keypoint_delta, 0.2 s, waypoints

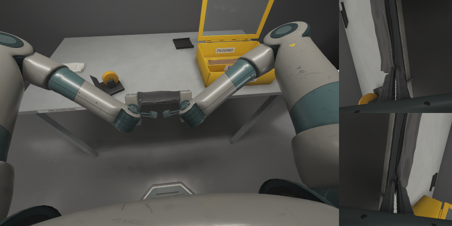R 57 525 458, -8 61 79, -6 -79 61, 6. L -158 524 439, -7 61 79, 6 79 -61, 4. Base. Head -6 54. Camera 1387, 0 82 58, 100 0 0

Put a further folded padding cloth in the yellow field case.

R499467508500502497500510493 L499466507500510492500505499
